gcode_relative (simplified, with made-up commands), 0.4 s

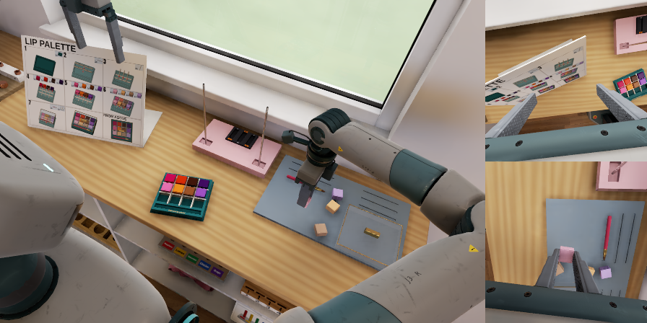R 583 -208 99, 1 -1 -100, 99 -12 1, 28. L 604 457 318, 0 0 -100, 0 -100 0, 128. Base. Camera 42 -243 813, 60 26 -76, 45 -89 6

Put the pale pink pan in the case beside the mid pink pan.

T1 G91 G1 X-36.8 Y88.6 Z1.3 A0.2 B0.4 C-15.3 S0.4
T2 G91 G1 X-0.1 Y0.4 Z-0.1
